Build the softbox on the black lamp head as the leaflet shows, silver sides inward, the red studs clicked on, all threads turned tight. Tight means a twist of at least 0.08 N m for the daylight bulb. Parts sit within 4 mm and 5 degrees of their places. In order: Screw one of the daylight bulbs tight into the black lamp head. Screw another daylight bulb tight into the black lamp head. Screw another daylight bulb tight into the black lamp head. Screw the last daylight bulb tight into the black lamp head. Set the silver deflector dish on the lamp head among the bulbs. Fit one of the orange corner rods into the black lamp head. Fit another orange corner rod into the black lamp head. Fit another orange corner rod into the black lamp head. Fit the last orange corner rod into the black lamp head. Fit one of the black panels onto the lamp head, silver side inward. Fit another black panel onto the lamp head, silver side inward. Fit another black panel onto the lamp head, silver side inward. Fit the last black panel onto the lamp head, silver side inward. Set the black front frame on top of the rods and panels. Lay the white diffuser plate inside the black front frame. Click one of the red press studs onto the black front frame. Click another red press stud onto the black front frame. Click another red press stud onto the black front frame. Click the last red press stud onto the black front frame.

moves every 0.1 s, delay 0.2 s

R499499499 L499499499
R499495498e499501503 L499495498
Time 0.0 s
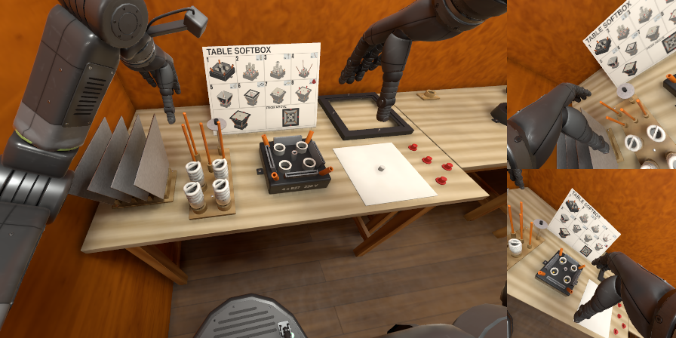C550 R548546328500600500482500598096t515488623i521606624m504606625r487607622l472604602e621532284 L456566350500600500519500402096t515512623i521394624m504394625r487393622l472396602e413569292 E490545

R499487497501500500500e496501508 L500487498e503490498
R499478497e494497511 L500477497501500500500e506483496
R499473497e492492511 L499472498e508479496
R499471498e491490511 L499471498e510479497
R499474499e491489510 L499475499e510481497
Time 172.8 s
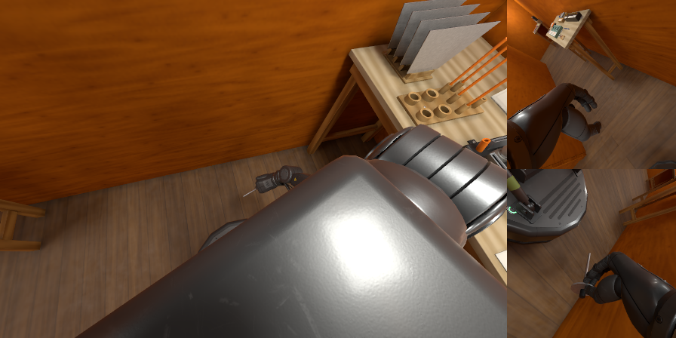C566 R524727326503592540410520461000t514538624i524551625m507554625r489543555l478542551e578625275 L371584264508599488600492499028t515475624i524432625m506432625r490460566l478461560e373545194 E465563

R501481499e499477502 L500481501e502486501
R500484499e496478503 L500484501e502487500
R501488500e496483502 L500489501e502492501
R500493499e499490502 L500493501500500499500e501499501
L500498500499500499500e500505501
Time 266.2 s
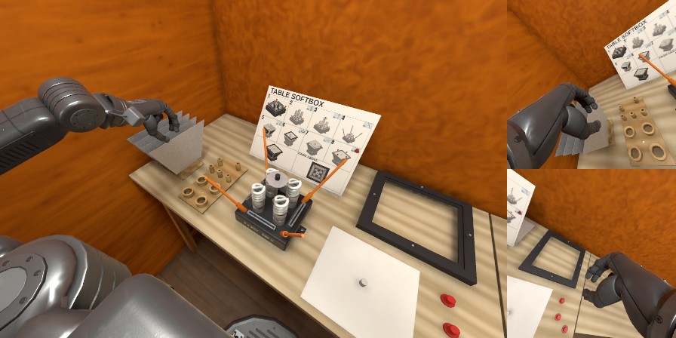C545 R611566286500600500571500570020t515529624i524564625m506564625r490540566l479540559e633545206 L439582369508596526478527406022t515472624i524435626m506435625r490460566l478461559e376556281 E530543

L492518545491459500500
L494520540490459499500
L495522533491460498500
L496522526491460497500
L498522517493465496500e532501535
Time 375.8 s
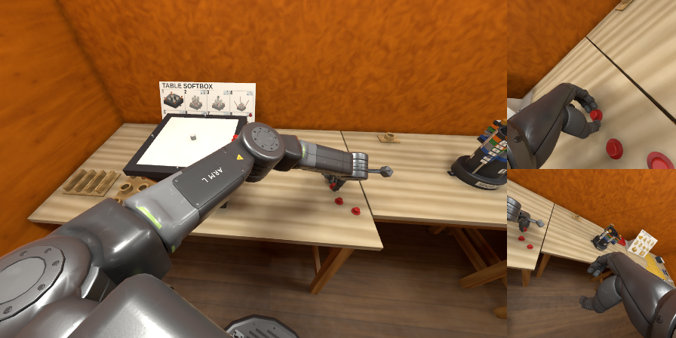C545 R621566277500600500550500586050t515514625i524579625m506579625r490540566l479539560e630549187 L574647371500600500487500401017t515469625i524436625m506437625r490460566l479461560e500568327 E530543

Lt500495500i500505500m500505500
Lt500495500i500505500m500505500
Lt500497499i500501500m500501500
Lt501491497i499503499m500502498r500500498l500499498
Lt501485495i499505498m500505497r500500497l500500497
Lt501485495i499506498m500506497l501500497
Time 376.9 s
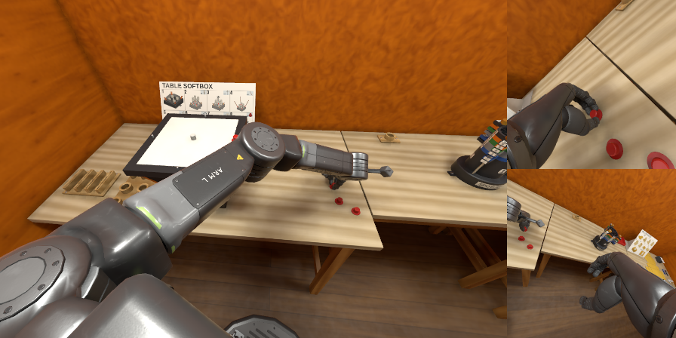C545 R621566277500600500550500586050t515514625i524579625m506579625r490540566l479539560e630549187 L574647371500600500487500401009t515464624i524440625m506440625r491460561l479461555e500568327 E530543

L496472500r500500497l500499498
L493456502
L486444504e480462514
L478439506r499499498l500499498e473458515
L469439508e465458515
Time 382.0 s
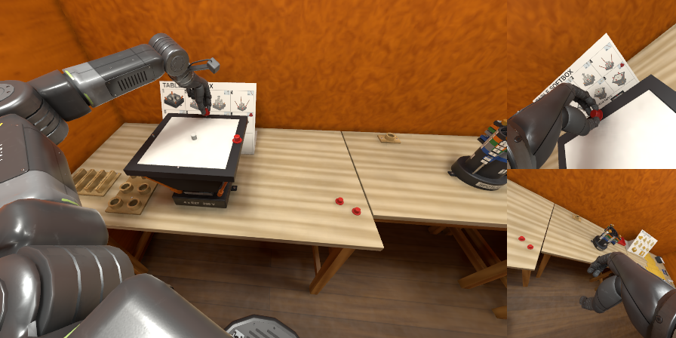C545 R621566277500600500550500586050t515514625i524579625m506579625r490540566l479539560e631549187 L457588406500600500487500401009t516464624i525439625m506441625r490457556l478458551e402545322 E530543

hold
L500501500
hold
hold
L500505500
L500508500
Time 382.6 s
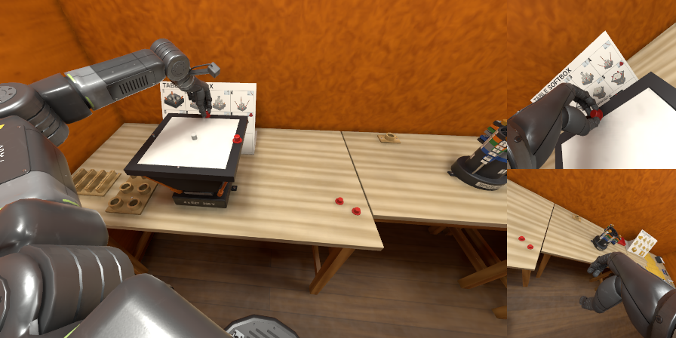C545 R621566277500600500550500586050t515514625i524579625m506579625r490540566l479539560e631549187 L457589406500600500487500401009t516464624i525440625m506441625r490457556l478458551e402545322 E530543

L500511499
L500514499
L499515500
L499516500t501485495i498507498
L499516500
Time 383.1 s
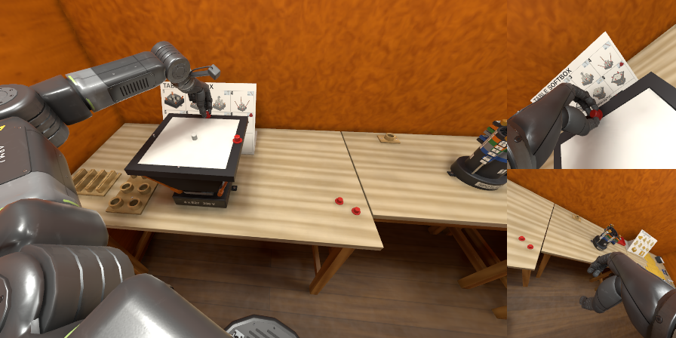C545 R621566278500600501550500586050t515514625i524579625m506579625r490540566l479539560e631549188 L457590407501600502487502401009t515465624i524441625m506442624r490457556l478458551e402546323 E530543

hold
L499511500e500497499
L498506500
L499502500
L499497500
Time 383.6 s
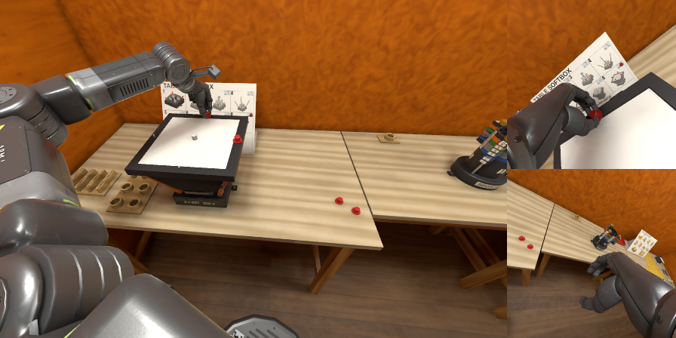C545 R621566278500600500550500586050t515514625i524579625m506579625r490540566l479539560e631549188 L457589407501600501487502401009t514465624i524440625m506442625r490457556l478458551e402545322 E530543

L499495500
L500494500
L501494500
hold
hold
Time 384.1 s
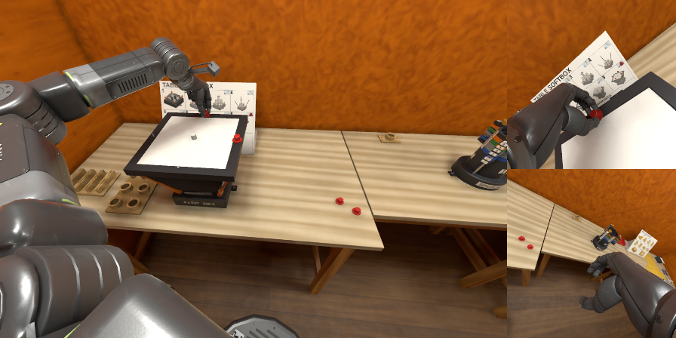C545 R621566277500600500550500586050t515514625i524579625m506579625r490540566l479539560e631549187 L457588406500600500487500401009t515465624i524439625m506441625r490457556l478458551e402544321 E530543

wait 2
L499500499
L499501499
L499502499
L500502499
hold
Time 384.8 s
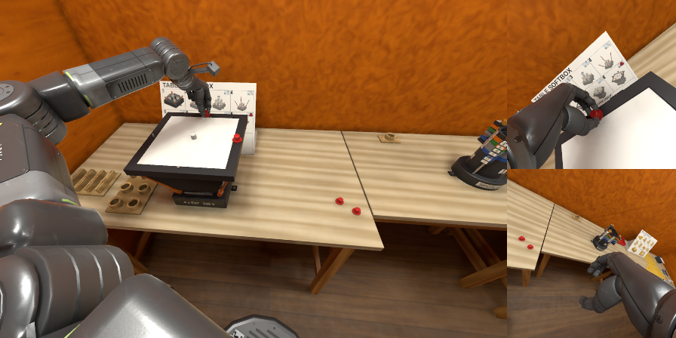C545 R621566277500600500550500586050t515514625i524579625m506579625r490540566l479539560e631549187 L456589406500600500487500401009t515464624i524439625m506441625r490457556l478458551e402545321 E530543

L500500499t501486495m500507497
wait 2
L500500500t500493498i499504499m500503499
Lt500500501i500501500m499500500
Lt500501500i500499500m500499500
Lt500501500i500498500m500498500
Lt500502499i500497500m500497500
L500500499t500502500i500497500m500497500
Lt500510500i500492500m500490500r500502503l500501503
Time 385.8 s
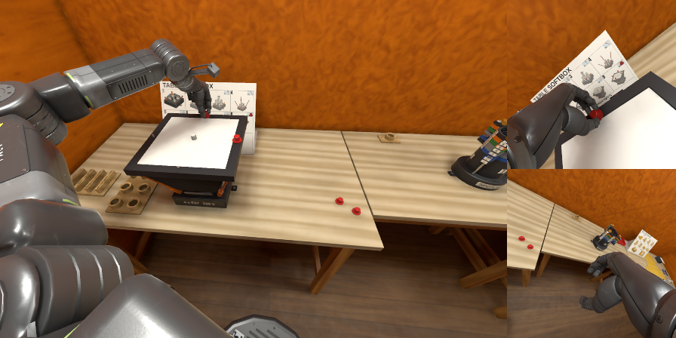C545 R621566277500600500550500586050t515514625i524579625m506579625r490540566l479539560e631549187 L456589406500600500487500401013t515467625i524437626m506440625r490457556l478458551e402545322 E530543

Lt500508500i499495500m500489500r500503504
Lm501489501r500502506l501502506
Lm500497501l500501503
Lm500502500r500500502
L500494500t501502500i500498500m500502500r500500502l501501503
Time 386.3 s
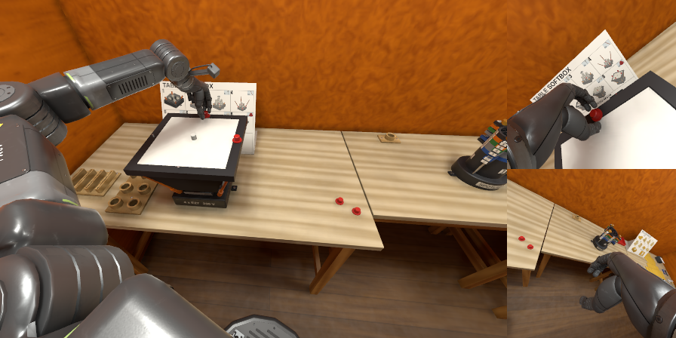C545 R621566277500600500550500586050t515514625i524579625m506579625r490540566l479539560e631549187 L456589406500600500487500401031t514475624i524431626m506428625r490460561l478460555e402545321 E530543

L500486500r500500502
L502479499500505500500
L505478497500513500500t500501500r500500502l500500502
L515478493500521500500r500500502
L529480487500526500500
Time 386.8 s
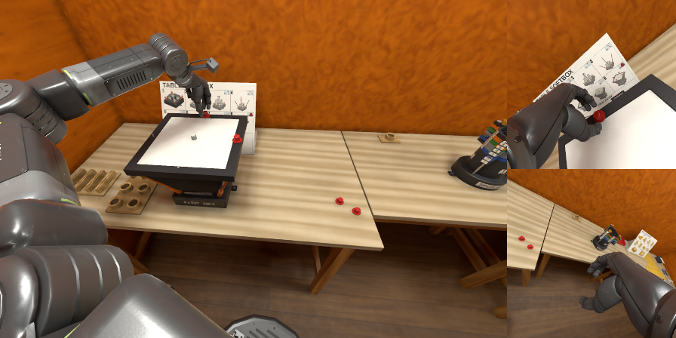C545 R621566277500600500550500586050t515514625i524579625m506579625r490540566l479539560e631549187 L457583406500600500480500402033t515477624i524429626m506429625r490460564l479461559e402544321 E530543

L545483481500526500500
L555490476500521500500e513491508
L560496474500515500500e517489510
L561501472500512499500e518489510
L560507472500510499500
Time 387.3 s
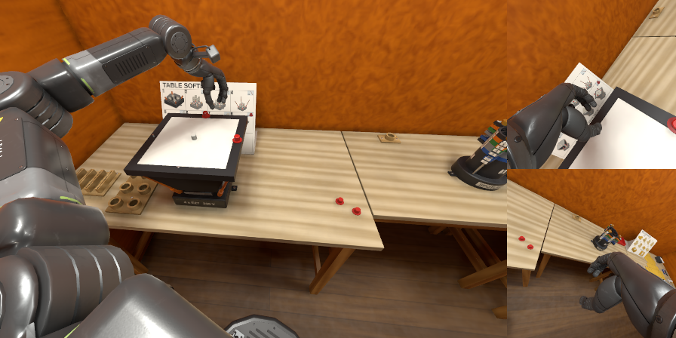C545 R621566278500600500550500586050t515514625i524579625m506579625r490540566l479539560e631549187 L479577397500600500445500417033t515477624i524429626m506429625r490459566l479461560e408540325 E530543

L558511473500508500500
L558515473500508500500
L557518473500507500500e531494514
L557520472500506499500e534495514
L556521472500505499500e536496513
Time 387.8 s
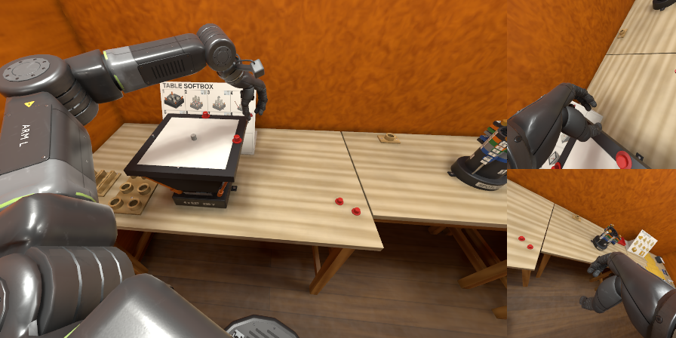C545 R621567277500600500550500586050t515514625i524579625m506579625r490540566l479539560e631549187 L505582385499600500434500425033t515477624i524429626m506429625r490459566l479461560e421537332 E530543

L555522473500506499500e539499513
L554524474500507500500
L554525474500507500500
L554528475500508500500
L554530476500509499500e547512507
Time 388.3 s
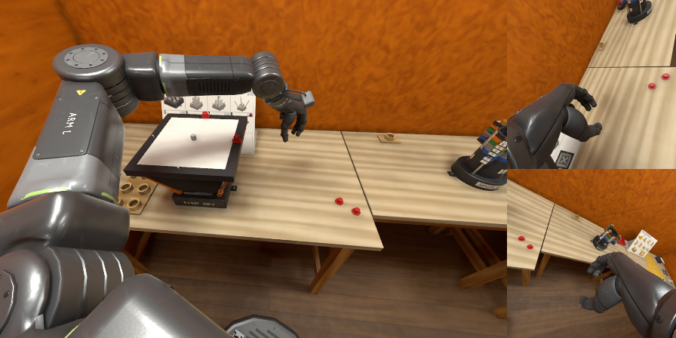C545 R621567278500600500550500586050t515514625i524579625m506579625r490540566l479539560e631549187 L533594372500600500426500433033t515477624i524429626m506429625r490459566l479461560e441537338 E530543

L552531477500510499500e548512504
L549534478500511499500
L548537480501513499500
L543542483501513499500
L538547485500512499500e540531495
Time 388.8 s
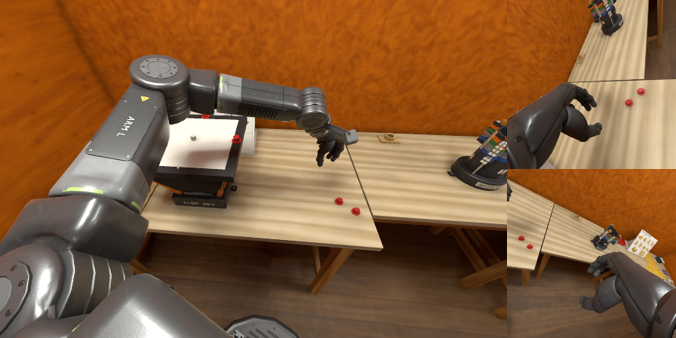C545 R621567278500600500550500586050t515514625i524579625m506579625r490540566l479539560e631549187 L562612360500600500414500448033t515477624i524429626m506429625r490459566l479461560e465545340 E530543

L528549489500510500500e533532494
L517545493501507500500e523529494
L507537497501504499500e514525496
L502525499e507516497
L499514500
